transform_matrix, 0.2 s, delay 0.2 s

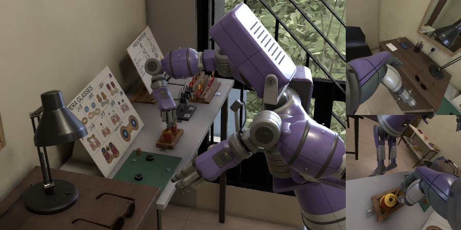R 476 -392 78, 0 -1 -100, -48 88 -1, 13, tips 15 32 125, 24 60 126, 7 60 126, -10 40 66. L 296 363 382, 48 -57 -67, -62 -76 20, 96, tips 15 12 123, 21 -106 124, 4 -106 125, -13 -107 122. Base. Camera 162 1535 1169, 13 -87 -48, -99 -14 -2
right matrix: -0.879 -0.476 -0.003 0.476 -0.476 0.879 -0.008 -0.392 0.007 -0.005 -1.000 0.078; gripper: 0.013; thumb: 0.015 0.032 0.125; index: 0.024 0.060 0.126; middle: 0.007 0.060 0.126; ring: -0.010 0.040 0.066
left matrix: 0.622 -0.621 0.478 0.296 -0.317 -0.757 -0.571 0.363 0.716 0.203 -0.668 0.382; gripper: 0.096; thumb: 0.015 0.012 0.123; index: 0.021 -0.106 0.124; middle: 0.004 -0.106 0.125; ring: -0.013 -0.107 0.122
base: 0.000 0.000 0.000

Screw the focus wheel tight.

right matrix: -0.994 0.108 -0.001 0.476 0.108 0.994 -0.006 -0.392 0.000 -0.006 -1.000 0.076; gripper: 0.000; thumb: 0.016 0.045 0.120; index: 0.022 0.054 0.124; middle: 0.006 0.055 0.123; ring: -0.010 0.040 0.063
